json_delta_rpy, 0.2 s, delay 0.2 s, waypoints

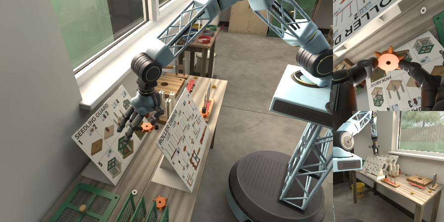R 589 594 259, 12 -3 -99, 39 92 2, 41, tips 0 -33 176, 30 110 168, 0 31 178, -30 110 168. Camera 125 1133 877, 44 -66 -61, -84 -54 -3

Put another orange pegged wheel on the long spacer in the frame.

{"arm": {"position": {"x": -0.6, "y": -102.6, "z": 36.9}, "rotation": {"roll": -0.8, "pitch": 0.9, "yaw": -11.9}, "grip": 0.17, "thumb": {"thumb_x": 0.0, "thumb_y": 5.3, "thumb_z": -1.2}, "index": {"index_x": 0.0, "index_y": 3.5, "index_z": -1.8}, "middle": {"middle_x": 0.0, "middle_y": -7.8, "middle_z": -1.6}, "ring": {"ring_x": 0.0, "ring_y": 3.4, "ring_z": -1.7}}}
